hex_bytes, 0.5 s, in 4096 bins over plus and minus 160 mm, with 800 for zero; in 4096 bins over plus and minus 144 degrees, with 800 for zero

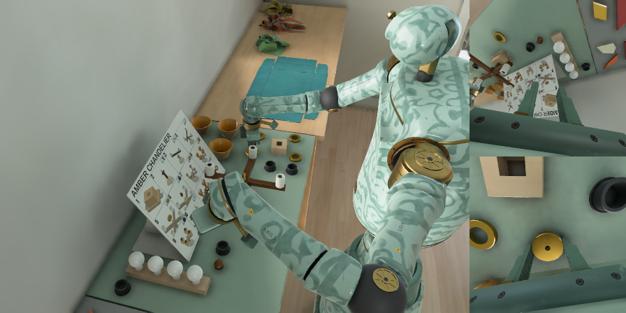R 40 1032 1224, 0 100 0, 11 0 -99, 51. L -74 722 596, -25 88 41, -85 -1 -52, 32. Base. Camera 1047, -2 66 76, 100 3 0

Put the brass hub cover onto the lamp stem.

78F97443F800800800A17800800800800800800B4D800800800
